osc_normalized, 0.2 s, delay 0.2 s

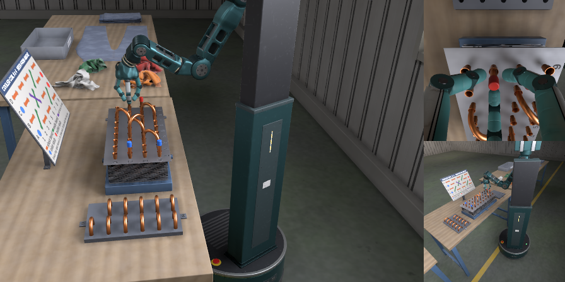R 242 434 179, -1 -1 -100, -86 -51 1, 27, tips 0 -22 152, 19 11 152, -19 11 152. Base. Camera -1284 1243 869, 68 -57 -46, -62 -78 3

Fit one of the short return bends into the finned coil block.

[0.020, -0.071, 0.098, 0.000, -0.001, -0.034, 0.61, 0.000, 0.000, 0.000, 0.000, 0.000, 0.000, 0.000, 0.000, 0.000, 0.000, 0.000, 0.000]
